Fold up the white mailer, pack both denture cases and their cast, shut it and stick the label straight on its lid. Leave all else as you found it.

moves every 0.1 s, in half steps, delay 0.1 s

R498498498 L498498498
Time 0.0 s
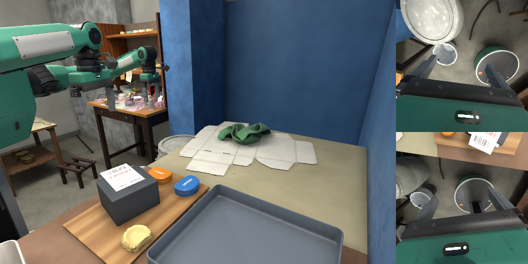C522 R425546406500600500469500405110e389504321 L439560524499600500469499405110e363530572

R498496500 L498494500
R496488500e502490502 L496486500e502488500
R496476498e502480502 L496476500e502476500
R496466498e502470502 L496466498e502464500
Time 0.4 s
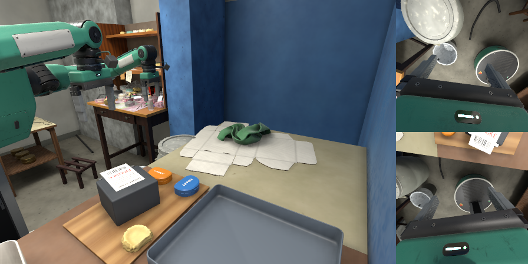C522 R425544406500600500469500405110e389502321 L439557524499600500469499405110e363528572

R498458498e502462502 L498458498e504458498
R498450500e502454504 L498448498e504452498
R498442500e500450504 L498442500e504448498
R496446498e500454504 L496448500e504454498
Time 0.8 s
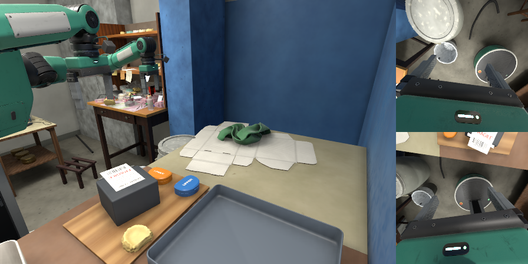C522 R425533406500600500469500405110e389492321 L439547524499600500469499405110e363518572

R496458498e502462502 L496458498e504462498
R498458498e502462502 L498456498e504458498
R498458500e502460502 L498456498e502454500
R496458500e502460502 L496456500e502454500
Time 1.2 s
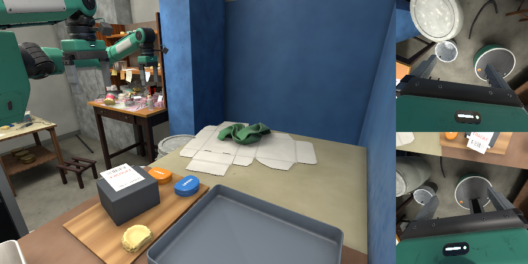C522 R425524406500600500469500405110e389483321 L439538524499600500469499405110e364510572

R496456498e502458502 L496454500e502454500
R496454498e502456502 L498454498e502452500
R498450498e502454502 L498450498e504452498
R498452498e502456504 L498450498e502452500
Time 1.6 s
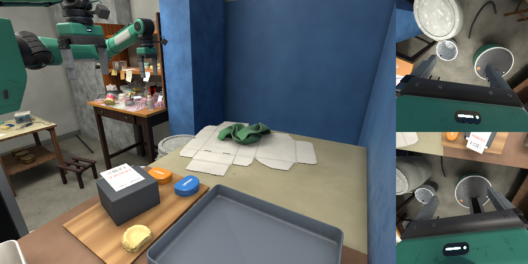C522 R425513406500600500469500405110e389473321 L439527524499600500469499405110e364500572

R496454500e502458504 L498454500e502454500
R496456500e502460502 L496456500e502456500
R496456500e502458502 L496456498e502454500
R498454498e502456502 L496452498e502452500
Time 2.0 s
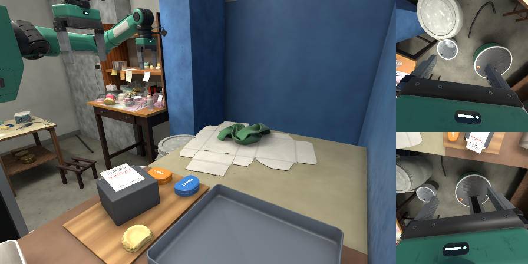C522 R425505406500600500469500405110e389464321 L439519524499600500469499405110e363490572

R498454498e502456502 L498452498e502450500
R496454498e502456502 L498452498e502452500
R496456498e502458502 L496456500e502454500
R496464498e502462502 L496464500e500454500
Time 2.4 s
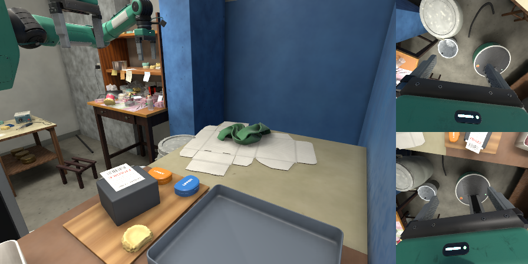C522 R425495406500600500469500405110e389454321 L439509524499600500469499405110e363481572

R496476500e502474502 L496474498e500466500
R498486500 L498486498e502482500
hold
L498496500
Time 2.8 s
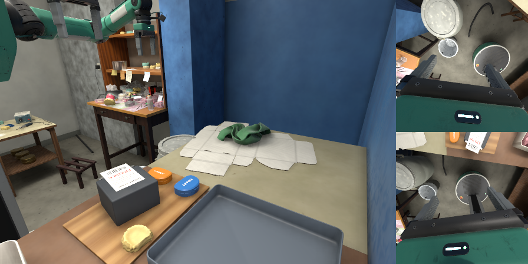C522 R425492406500600500469500405110e389450321 L439506524499600500469499405110e363476572

R496496498
hold
hold
R487532487502500498460 L496496498500500500460
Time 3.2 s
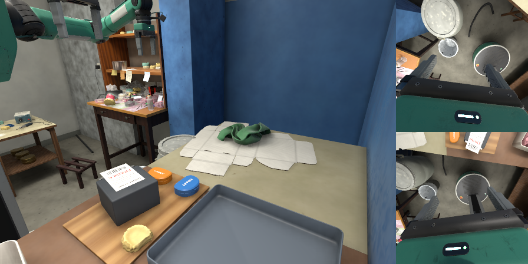C522 R425492406500600500469500405110e389450321 L439506524499600500469499405110e363476572

R479566474504502498460 L496496498500500500460
R475580465506504499460 L496496496500500500460
R477578465506502499470 L498496498500500500463
R475580467506502499500
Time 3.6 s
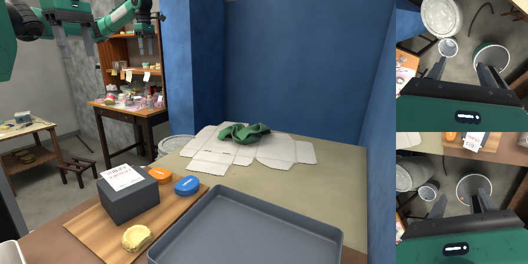C522 R421508400501600504468504405070e386460312 L439506524499600499469499405050e363476572

R475580469504502498500 L496498500
R475578469504502496500
R475578469506502497500
R477578467506502499500
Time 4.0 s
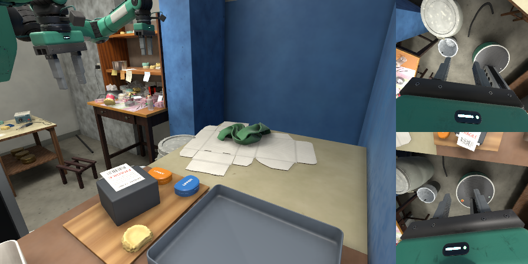C522 R416526394503600507466508406050e382471302 L439506524499600499469499405050e363476572

R477580467506504499500
R475580467506504499500
R477572471504502498500
R486544482
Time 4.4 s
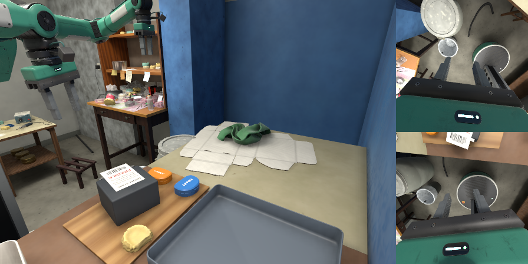C522 R412543387504599511464512407050e376482294 L439506524499600499469499405050e363476572

R493514493
hold
hold
hold
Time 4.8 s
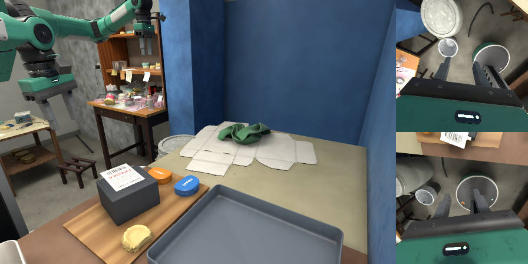C522 R411545387505599511464512407050e375483294 L439506524499600499469499405050e363476572

hold
L496496498
R496496498 L494494495
hold
R496496498
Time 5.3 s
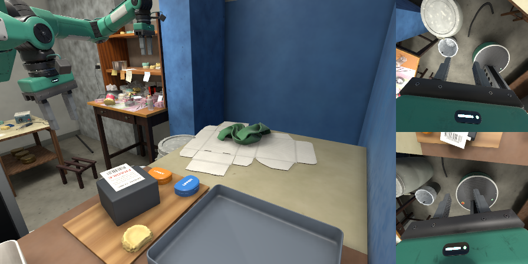C522 R411545386504599511464512407050e375483294 L439505524499600499469499405050e363476572

hold
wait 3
L498500500
L498504498
L498508498
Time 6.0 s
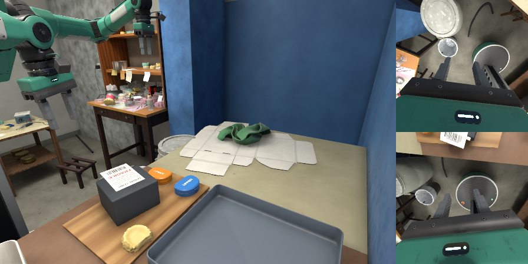C522 R411545386504599511464512407050e375483293 L439506524499600499469499405050e363476572

L500510498498498500500
Re502500504 L502514498e504508498
L504518496496498500500e506510497
L505520494e506508497
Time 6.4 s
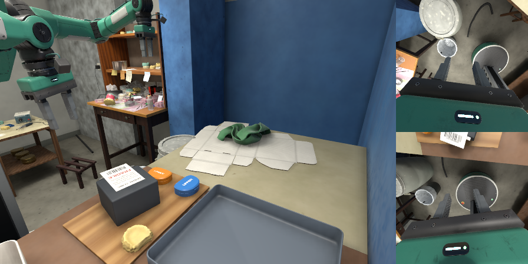C522 R411545386504599511464512407050e375483294 L440509524499600498470498404050e363478572

L503524494496500502500e506508497
L505526494496500502500e504510498
L507530493496498500500e506510497
L507532491496498500500e511512495
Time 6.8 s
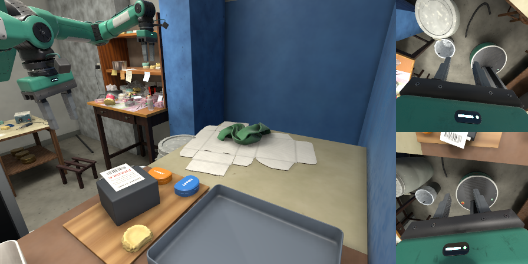C522 R411545386504599511464512407050e375483293 L442516523498600495471494404050e364481571

L509532489496500502500e513510495
L509536487496500502500e513510495
L508536485496500500500e511512495
L508538483496500500500e508512497
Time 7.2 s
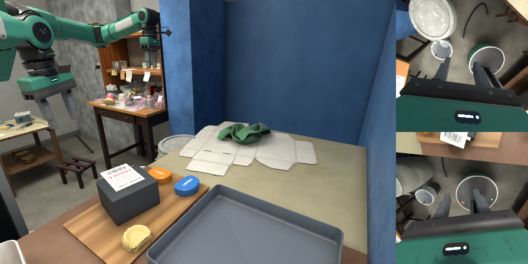C522 R411545386504599511464512407050e375483293 L444524520497600492472491404050e366484570

L510538483496500502500e517508494
L510536481496502502500e517508494
L508536479496502500500e515510493
L508536479496502500500e515508493
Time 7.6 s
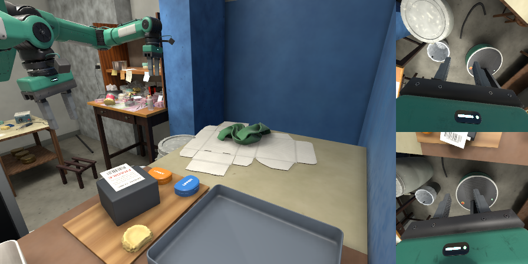C522 R411545386505599511464512407050e375483294 L447531517496599489471488405050e369487569

L508534479e519508492
L508532479498504500500e519510492
L508532479e521510490
L508528479498504498500e519510490
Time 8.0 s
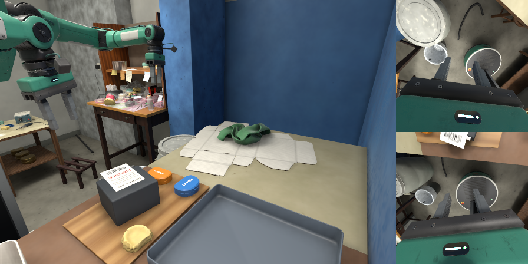C522 R411545386504599511464512407050e375483293 L449540513495599488470487406050e373487567

L508526481500504498500e519512490
L506524481500504498500e519510490
L506520483e519508490
L506518485500502500500e517506492
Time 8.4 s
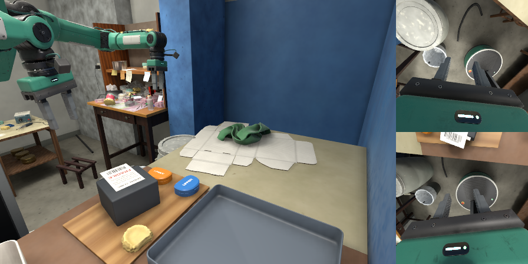C522 R411545386504599511464512407050e375483294 L452546509495599488467487406050e376488566

L505516486500504500500e517506492
L505512488e517502492
L503510490500502498500e513504493
L501508492502502498500e509506495
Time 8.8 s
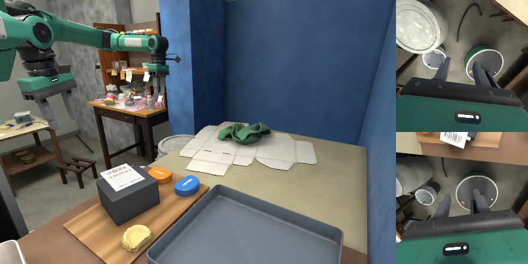C522 R411545386504599511464512407050e375483294 L453549506495599488466487407050e379488565

L499506494e509506495
L500502496e509504495
L500500498e506502497
hold
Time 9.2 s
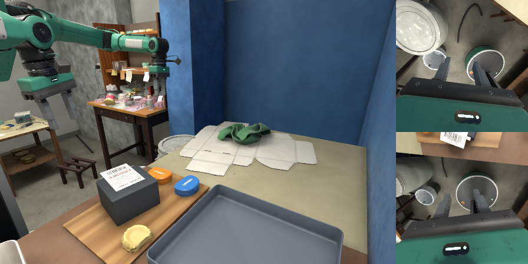C522 R411545386504599511464512407050e375483294 L454551505495599489465488407050e380488564

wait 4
L498498500
hold
hold
hold
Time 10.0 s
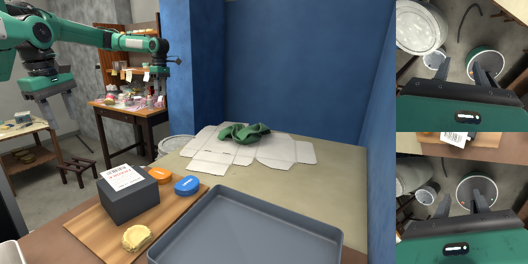C522 R411545386504599511464512407050e375483294 L454551506495599489465488407050e380488564

B501501500
B506504500
B513508500
L502502500 B521513500
B528517500
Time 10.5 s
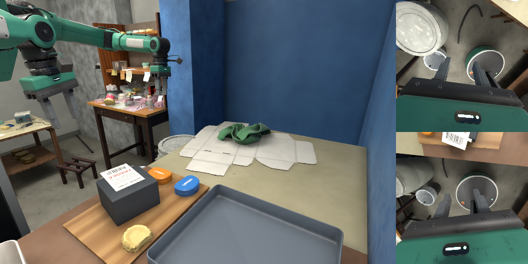C522 R415545387505599511464512407050e381483295 L458551507496599489465488407050e386488565

B535521500
B541525499
B546528499
B550531500
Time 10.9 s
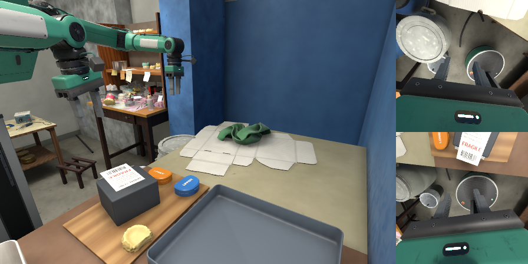C522 R436545392505599511464512407050e400483300 L480551512495599489465488407050e406488570

B554533500
B557535499
B559536499
B560537500
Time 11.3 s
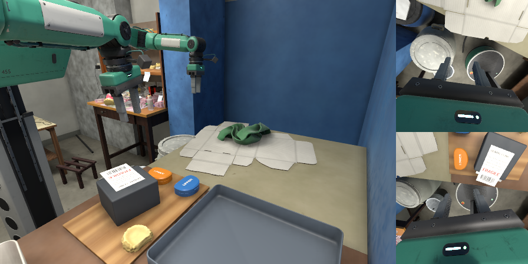C522 R460545398505599511464512407050e427483306 L503551517495599489464488407050e433488577

B559536500
B557535500
B556534500
B552532499
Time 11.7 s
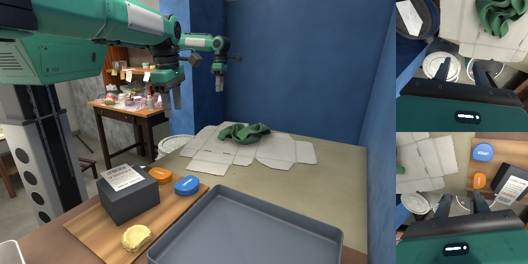C522 R489545405504599511464512407050e455483313 L532551524495599489464488407050e462488584

B548530499
B544527500
B538523500
B532519500
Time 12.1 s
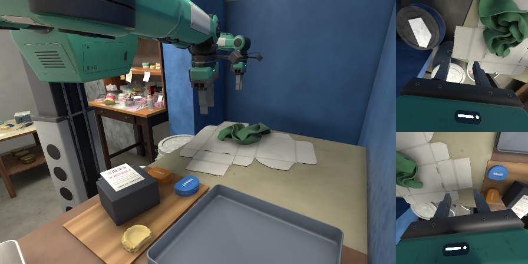C522 R512545411504599511464512407050e477483318 L556552530495599489464488407050e483488589

B525515500
B517511500
B510507500
hold
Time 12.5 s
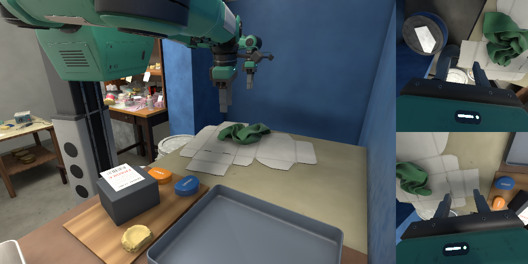C522 R523545413504599511464512408050e486483321 L567551533495599489464488407050e493488591

hold
hold
hold
hold
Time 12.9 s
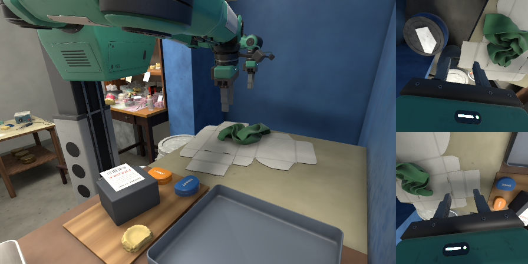C522 R523545413505599511464512407050e486483321 L566551533496599489464488407050e493488591

hold
hold
hold
hold
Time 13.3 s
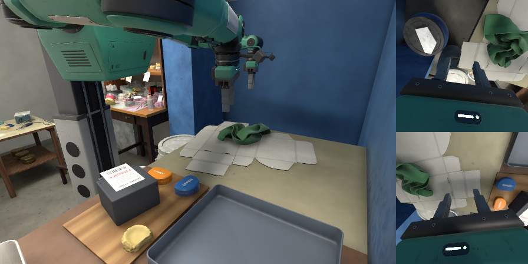C522 R523545414504599511464512407050e486483321 L567551533495599489464488407050e493488591

hold
R498502500 L498502500
R498514500e502516502 L498512500e504520496
R496530498e500532502 L496528498e504538496
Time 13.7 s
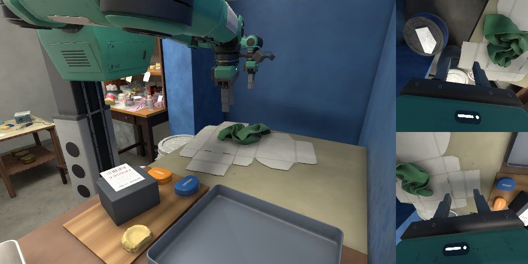C522 R523545414505599511464512407050e486484321 L567552533495599489464488407050e493489591

R496542498e500544500 L496542498e504546496
R498546498e500546502 L498546498e504546496
R498544500e502542502 L498540500e504544496
R498532500e502536502 L498530500e502540498
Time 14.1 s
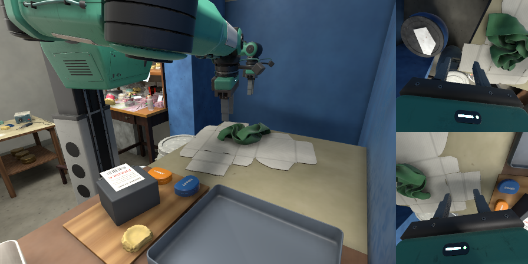C522 R523555413504599511464512407050e486493321 L567562533495599489464488407050e493498591

R498516500e502526500 L496516500e502532498
hold
hold
R496498498
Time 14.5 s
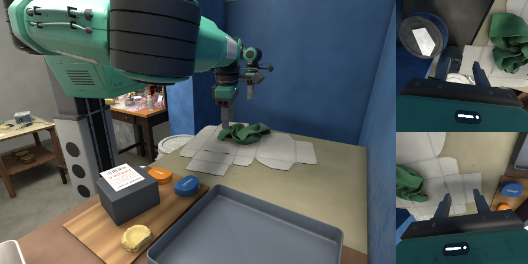C522 R523558414505599511464512407050e486496321 L567565533495599489464488407050e493501591

hold
L498498498
R510522505 L499510476
R527556511 L498528445
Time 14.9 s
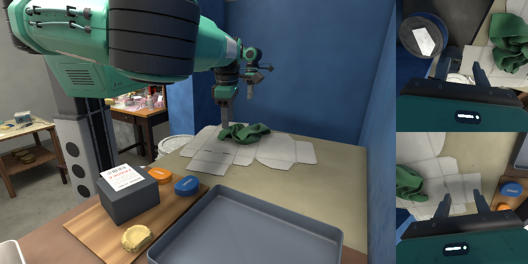C522 R523559414505599511464512407050e487497322 L567565532495599489464488407050e494503591

R537576516 L496540427
R540578518 L496542425
R537578516 L496542425
R533580515502502498500 L494540425
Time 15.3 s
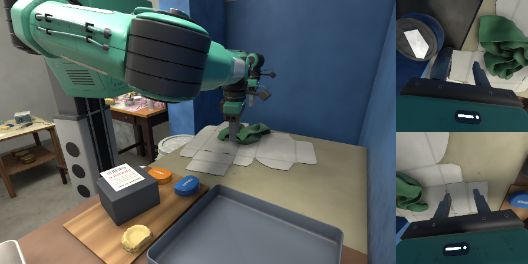C522 R532575417504599511464512407050e490506329 L566574517495599489464488407050e500514584

R525584515 L494542427
R515586510 L495550431
R505562507 L496562445498498498500
R500524502 L493572467
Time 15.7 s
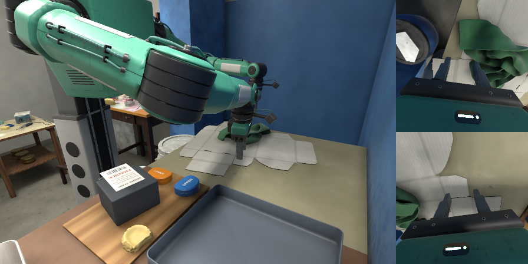C522 R536593419504599511463512408050e491516334 L566585503495599489464488407050e505525575

R498508502 L493562485500500500500
R498514500500500500500 L496538496
R498520500 L496522498
R498518498 L498518500
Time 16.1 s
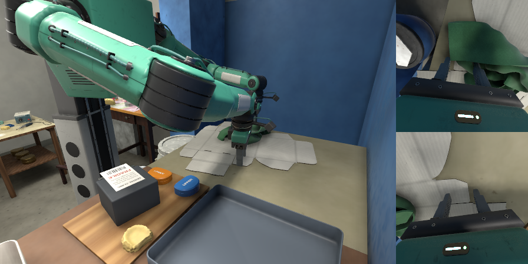C522 R537597420504599511463512408050e491517335 L565597500495599489465488407050e504530573

R498512498 L498510500
hold
hold
R497504506 L497506494
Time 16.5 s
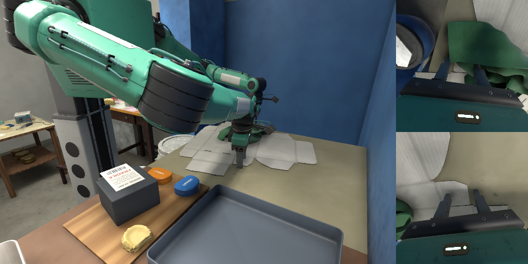C522 R537598420504599511463512408050e491518336 L565597500496599489465489407049e505530572

R499502514 L493500487
R500500518 L492500483
R500500520 L496500481496502500500
R501500514502506498500 L512500485496508500500
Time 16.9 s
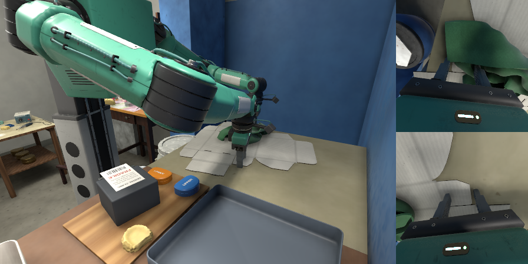C522 R537598422504599510463511408051e492518338 L565597498496599490465489407050e505531572

R501500512502512498500 L530500485498514500500
R500500516504518500500 L546500485498520500500
R502500520504520500500 L554500486498522500500e536506464
R500500522502520498500 L550500487496520500500e534504467
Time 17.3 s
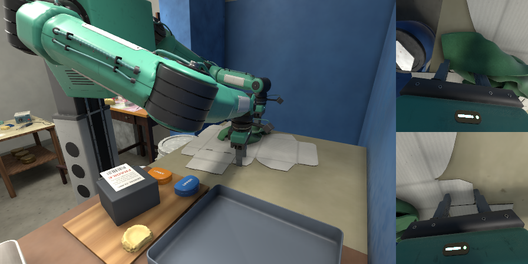C522 R537598424505599510454511412051e493519340 L572597496494599490455489411050e510532566

R500500520502516498500 L539500488496516500500
R498500516504510500500 L523500490498510500500
hold
R497494506 L501494494
